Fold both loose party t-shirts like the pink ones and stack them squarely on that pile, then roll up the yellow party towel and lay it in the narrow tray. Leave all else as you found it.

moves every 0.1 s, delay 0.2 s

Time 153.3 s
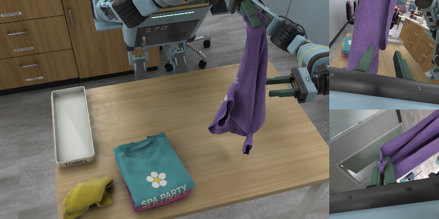C548 R557629436536540416507589546005e475652494 L580694449400508495495500600042e615701525

L482501498
L484501499
L485501500500500500503
L486501501
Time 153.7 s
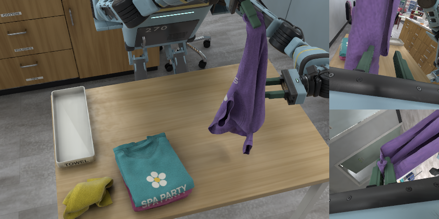C548 R557629436536540416507589546005e475652494 L573694448400508495495500600042e615704525

L487501501
L489501501
L491500502
L495500501
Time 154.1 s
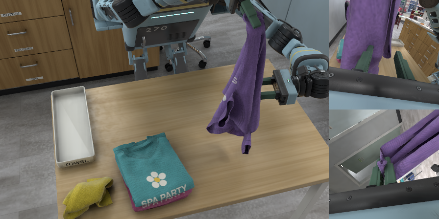C548 R557629436536540416507589546005e475652494 L566695448400508495495500600045e615706526

hold
hold
hold
hold
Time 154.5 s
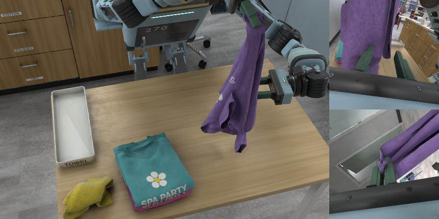C548 R557629436536540416507589546005e475652494 L564695448400508495495500600045e615707526

hold
hold
hold
hold
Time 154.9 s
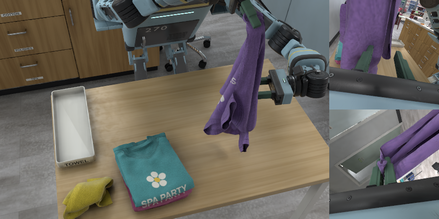C548 R557629436536540416507589546005e475652494 L564695448400508495495500600045e615707526

L508499500500501500497
R500500500500499500500 L517499500500502500500
R501500500500496500500 L521498501500502500500
R501500500500492500500 L520499501500502500500
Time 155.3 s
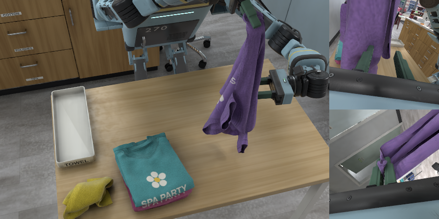C548 R557629436536540416507589546005e475652494 L565695448400508496496500600042e615707526

R500500501500490500500 L516499500500502500500
R500500500499490500500 L511500500500502500497
R500500500500490500500 L505499501500502500500
R500499500500490500500 L502500502
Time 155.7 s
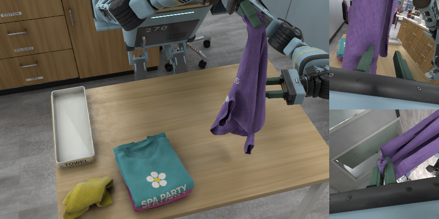C548 R557629436545540420502589546005e472654491 L574694448400508499499500600042e613703524

R500499500500490500500 L499500503
R499500500500490500500 L499500504
R499500500500490500500 L499500504
R499500499500490500500 L499500504500500500497
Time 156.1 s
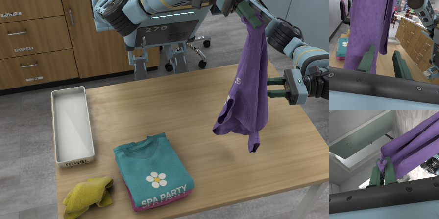C548 R557629436556540428495589546005e469656488 L575694449400508501501500600039e613702523

R499500500500490500500 L499500505
R499499500500491499500 L499500505
R500499500500494500500
R500500500500498500500
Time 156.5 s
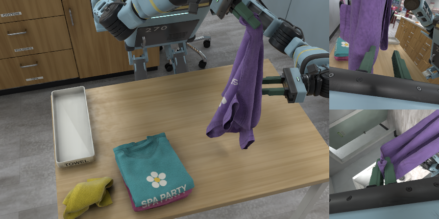C548 R557629436566540437488589545005e466659486 L574694451400508501501500600036e615704525

hold
hold
hold
hold
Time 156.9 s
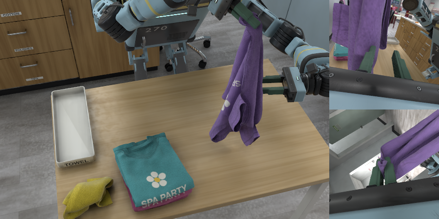C548 R557629436570540441486589544005e465660486 L574694452400508501501500600036e616704526

hold
hold
hold
hold
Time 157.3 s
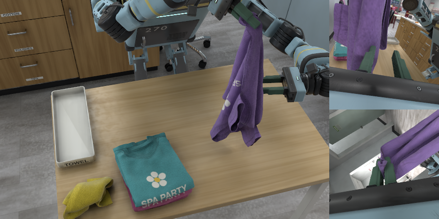C548 R557629436570540440486589544005e465660486 L574694452400508501501500600036e616704526

hold
hold
hold
hold
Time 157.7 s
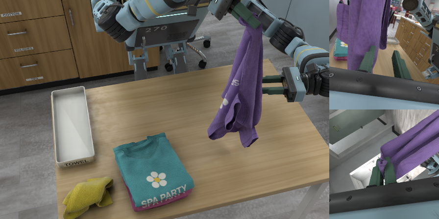C548 R557629436570540440487589544005e465660486 L574694452400508501501500600036e616704526

hold
hold
hold
hold
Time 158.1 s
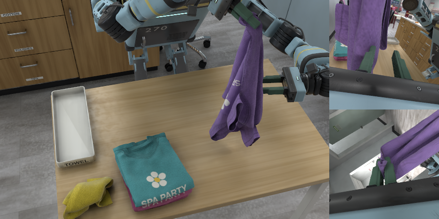C548 R557629436570540440487589544005e465660486 L574694452400508501501500600036e616704526

hold
hold
hold
hold
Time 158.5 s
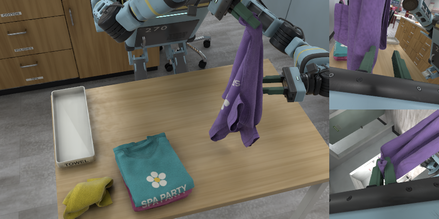C548 R557629436570540440487589544005e465660486 L574694452400508501501500600036e616704526

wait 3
L497500501500500500497
L495501503500500500495
L493501504e506503506
L492501505
L492501505
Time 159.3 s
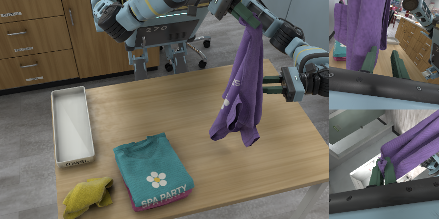C548 R557629436570540440487589544005e465660486 L573694452400508501501500600031e617705527

L492501504500500500495
L492501504
L494500503
L497500502
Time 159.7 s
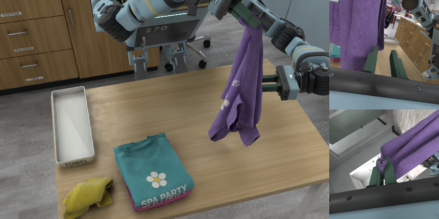C548 R557629436570540440487589544005e465660486 L569695454400508501501500600026e619707529

hold
hold
hold
hold
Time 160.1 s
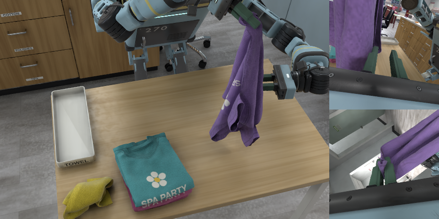C548 R557629436570540440487589544005e465660486 L568695455400508501501500600026e620708530

hold
hold
hold
hold
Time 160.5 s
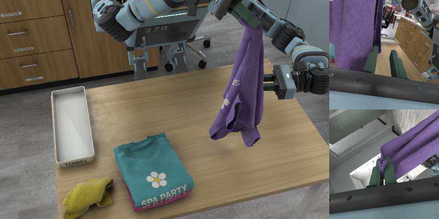C548 R557629436570540440487589544005e465660486 L568695455400508501501500600026e620708530

hold
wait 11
L494500500
L487501500
L482502500
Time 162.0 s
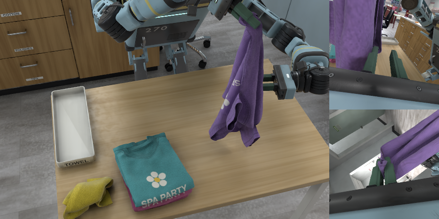C548 R557629436570540440487589544005e465660486 L568695455400508500501500600026e620708530

L482502500
L483501500
L485501500
L491501500
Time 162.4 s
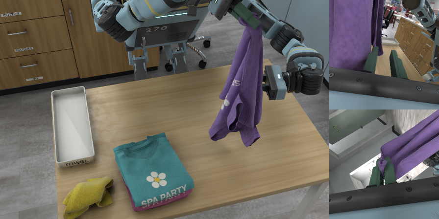C548 R557629436570540440487589544005e465660486 L559696455400508501501500600026e618710529

hold
hold
hold
hold
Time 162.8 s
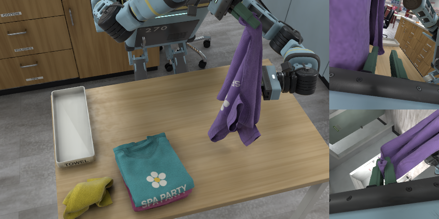C548 R557629436570540440487589544005e465660486 L557696455400508501501500600026e618710529

hold
hold
hold
hold
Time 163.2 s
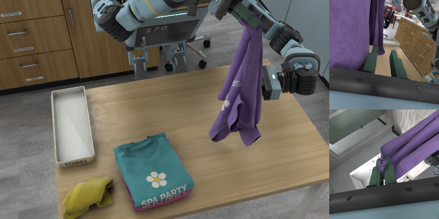C548 R557629436570540440487589544005e465660486 L557696455400508501501500600026e618710529

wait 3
L504499500500500500507
L507499499500500500514
L507499499
L505500499500500500508
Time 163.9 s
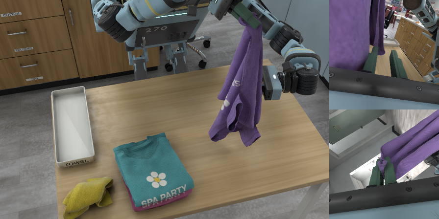C548 R557629436570540440487589544005e465660486 L558696455400508500500500600033e618710529

L503500499
L501500498500500500507
hold
hold
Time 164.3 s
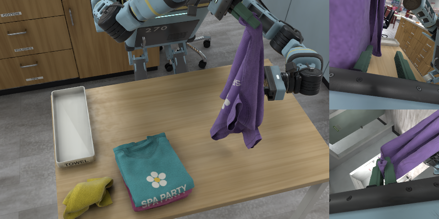C548 R557629436570540440487589544005e465660486 L560696454400508500500500600054e618710529

L498500500
L496500500
L493500500
L491501500
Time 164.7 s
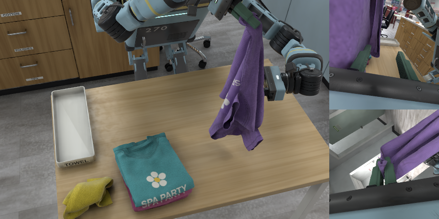C548 R557629436570540440487589544005e465660486 L559696454400508501501500600054e618710529

L491501500
L492501500
L495500500
hold
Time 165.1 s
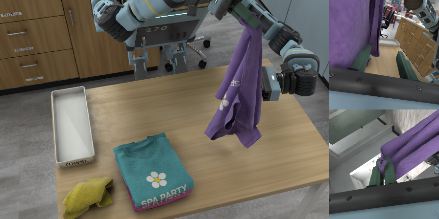C548 R557629436570540440487589544005e465660486 L556696454400508501501500600054e617710528

hold
hold
hold
hold
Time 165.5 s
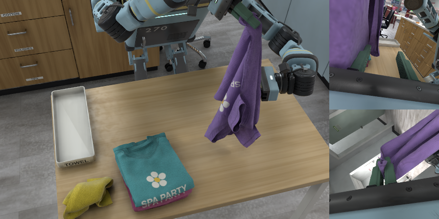C548 R557629436570540440487589544005e465660486 L555696454400508501501500600054e617711528

hold
hold
hold
hold
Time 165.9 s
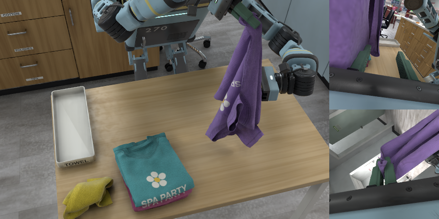C548 R557629436570540440487589544005e465660486 L555696454400508500501500600054e617710528

hold
hold
hold
hold
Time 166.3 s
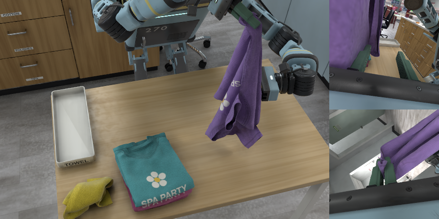C548 R557629436570540440487589544005e465660486 L555696454400508500500500600054e617710528

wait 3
L500501500
L500504500
L500507500
L500510500
L500512500
L500512500
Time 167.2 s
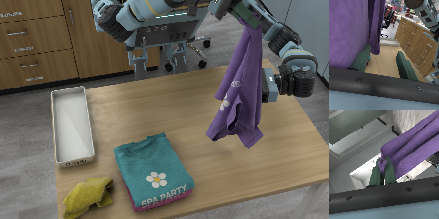C548 R557629436570540440487589544005e465660486 L555698454400508500501500600054e617711528

L500511500
L500510500
L500509500
L500505500
